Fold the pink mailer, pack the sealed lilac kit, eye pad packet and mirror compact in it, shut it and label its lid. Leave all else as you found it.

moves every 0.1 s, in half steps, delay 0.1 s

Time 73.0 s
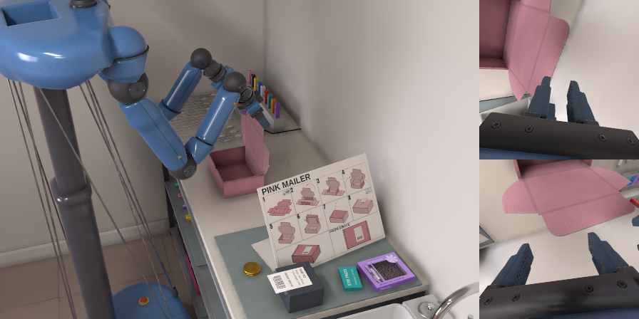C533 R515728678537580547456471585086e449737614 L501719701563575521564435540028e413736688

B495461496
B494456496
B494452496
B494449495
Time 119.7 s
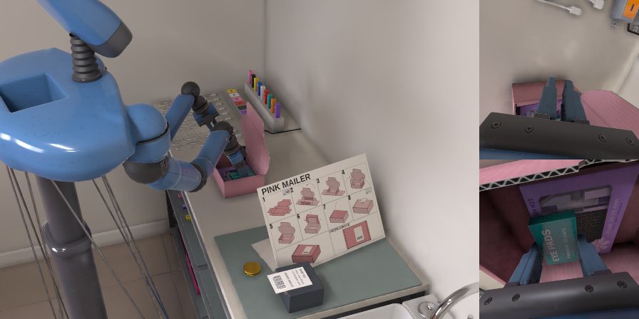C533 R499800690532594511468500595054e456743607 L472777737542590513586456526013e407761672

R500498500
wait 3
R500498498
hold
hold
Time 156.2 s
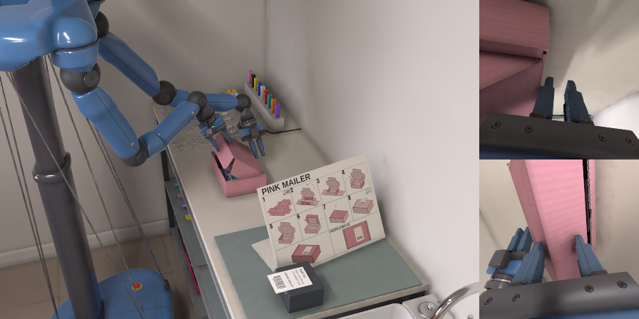C533 R480771700540591512413541473048e406735634 L516793714530587461592485536020e422723724

R506528503
R506526501
R504524502
R502524500
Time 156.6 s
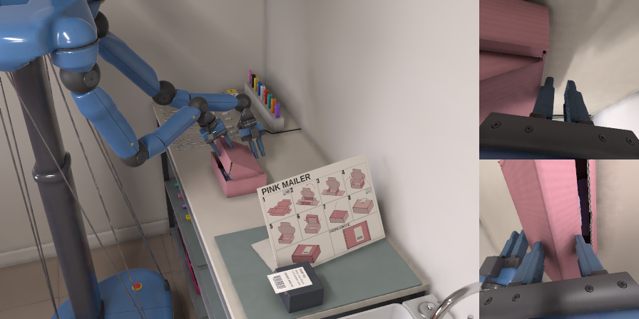C533 R481776700540591512413542473048e406735634 L516793714530587461592485536019e422723724

R500522500
R500524500
R498524500
R494518499497502508500
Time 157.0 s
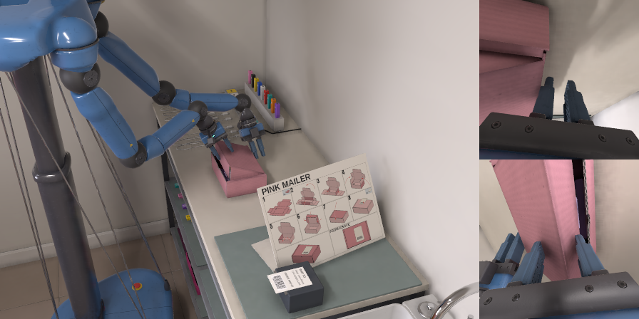C533 R481781700540591512413542473049e405736633 L516793714530587461592485536020e422723724

R492514499496502517500
R494512499495500523500
R494514499491500527500
R496514498489500529500
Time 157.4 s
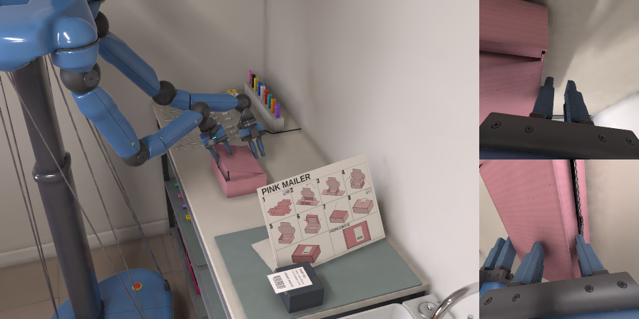C533 R479783700532594510410533472050e407735635 L516793714530587461592485536020e422723724

R498514498492500531500
R500514498492500531500
R500514500490500531500
R500512500491502529500
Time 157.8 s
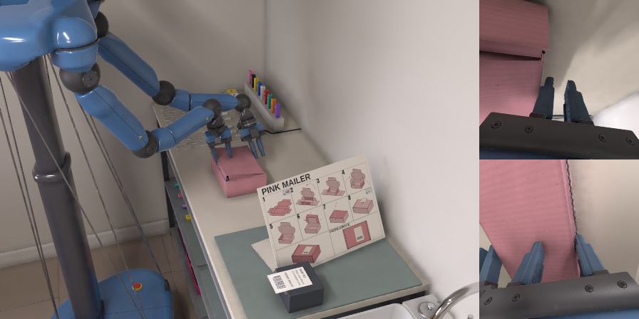C533 R478786699511599503405511471050e416730641 L516793714530587461592485536019e422723724

R502510500493502525500
R502510500494500519500
R502508500497500512500
R500504500
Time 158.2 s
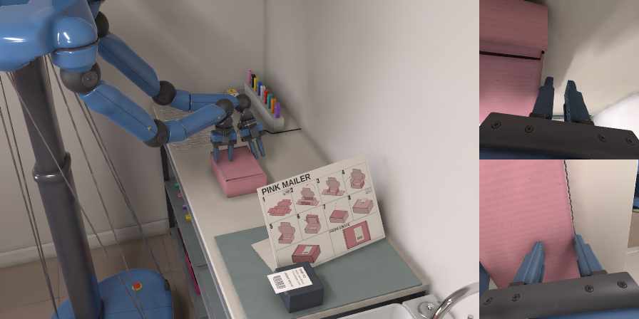C533 R478788699493600497405492471047e424723646 L516793714530587460592485536020e422723724

hold
hold
R500472498500502500483 L500492500500500500480
R501446492504504498500 L500486500
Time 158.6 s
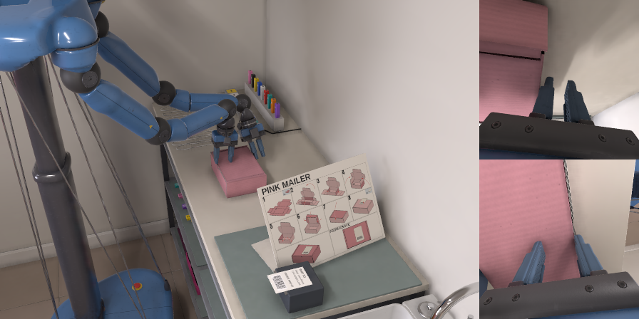C533 R478788699490599497405490471047e425722647 L516793714530587461592485536020e422723724

R505448471515514492500 L500480500
R504464447527524489500 L500478500
R505472425535532488500 L500474498
R507476407537542490500 L500468496
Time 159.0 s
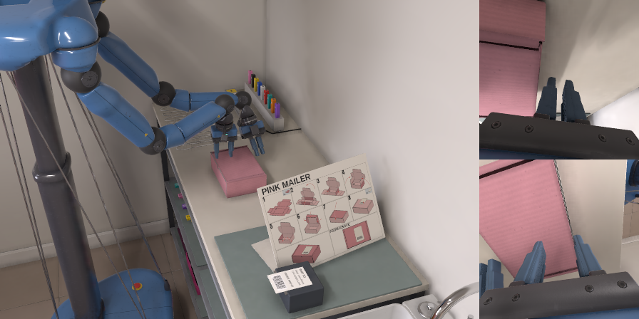C533 R479778693496599509402498480038e420729638 L516790714530587460592485536006e421724724

R508478394538548494500 L500464496
R507478392536550496500 L500462496502502500500
R507478392532552500500 L500462496
R507478392530552502500 L501462494502504498500
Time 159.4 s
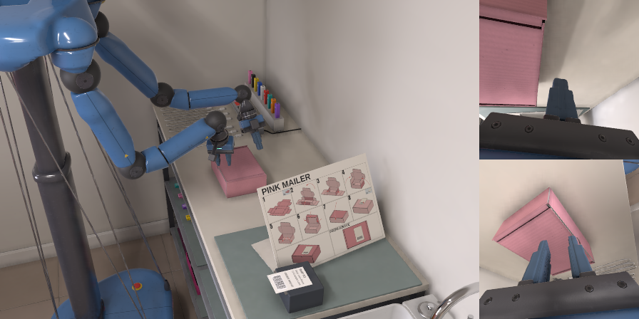C533 R480773671510593535401504515030e405739618 L516782713530587461592484535000e420725723

R509478392530554502500 L503462488504506498500
R509478390532556502500 L504462483506506497500
R509478388532556502500 L506464481506506497500
R511476390530556502500 L504466481508508497500
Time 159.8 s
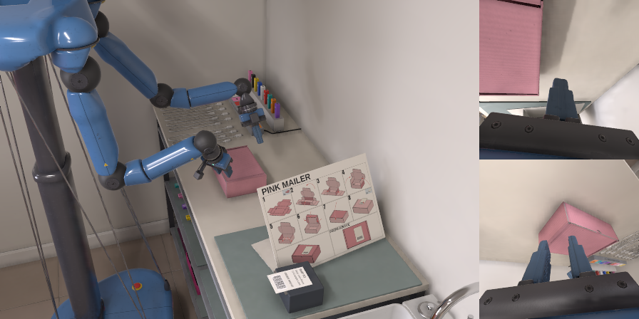C533 R482768647526583550416494553030e391742609 L516774711530588462593482531000e420725722

R511476392530556502500 L504464481508508497500
R511478392532556502500 L504464481506506497500
R511478390532556502500 L506466481506506499500
R511478388534554500500 L506468479508508499500
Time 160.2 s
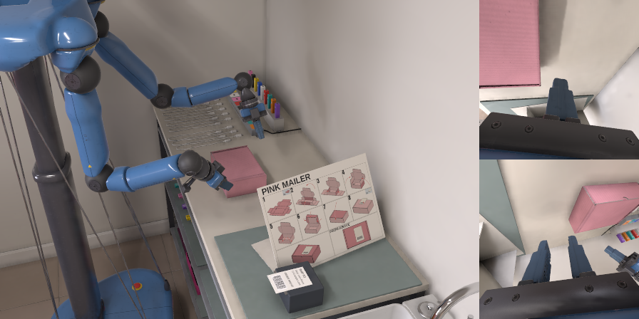C533 R484763623547570553445476580030e382742608 L517766707530589466594478526000e421724720

R512478384534552498500 L504466481508506499500
R512476382534552496500 L504464481506506499500
R512476382536550494500 L506464479506506499500
R512476384538548494500 L504466481508506499500
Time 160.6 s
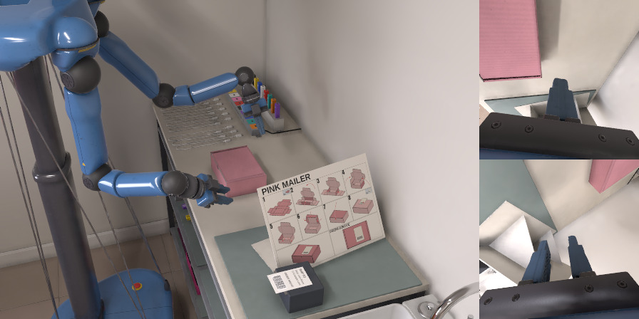C533 R487757597568556547479453586030e380742610 L518758703529591469595476519000e423722717

R512474382537546492500 L504466481506504499500
R510474380537542490500 L506466479506504499500
R508476380537540490500 L506466479506504499500
R510476380539538489500 L504466479506504501500
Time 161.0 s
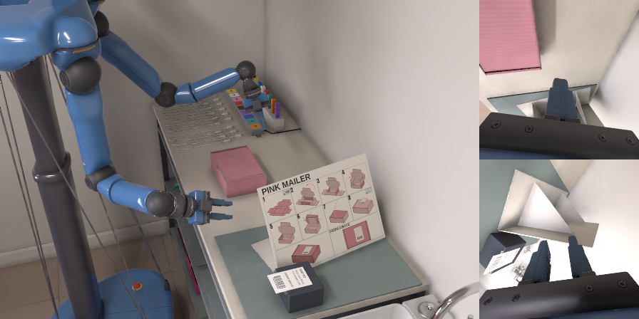C533 R489752571585539535503430572030e384742607 L519751698529592473596475515000e426720714

R510474382539534487500 L504464481506504501500
R508474382539530485500 L504466481506504501500
R506474382539528485500 L504470483506504499500
R506476380541526485500 L502474486506504499500
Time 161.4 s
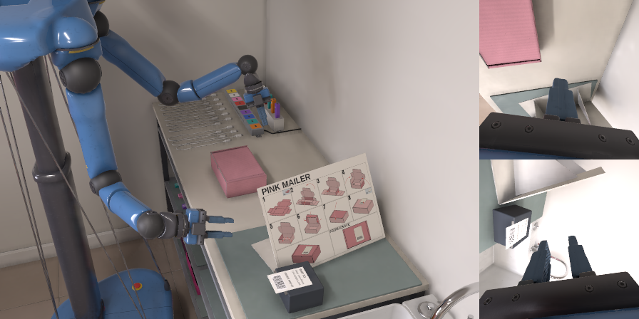C533 R490746545595522520510412546030e389741599 L520743694527593476596475511000e430717711

R506476382541524485500 L503476488504502502500
R505476385541522485500 L503480490504502502500
R505478403537520488500 L501484492
R503484425527514491500 L499488494
